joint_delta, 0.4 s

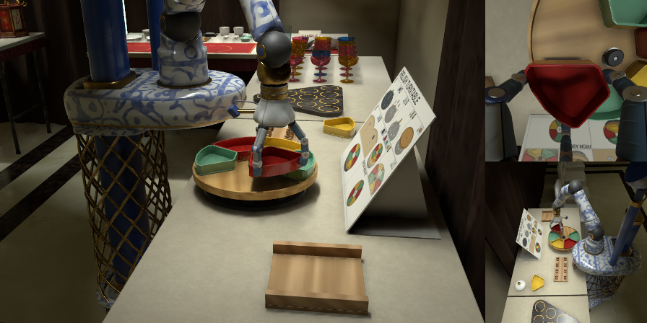R joints 52 38 5 109 -4 34 -108, 357 -324 115, 0 2 -100, 44 90 2, 117, tips 0 -67 148, 59 32 147, -56 32 147. Torso joints 576. Base. Camera 481 -1402 574, -17 90 -39, 99 17 -2

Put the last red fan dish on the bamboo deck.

R501503490491506502519485t501511501i479488501m517495501 B500500500
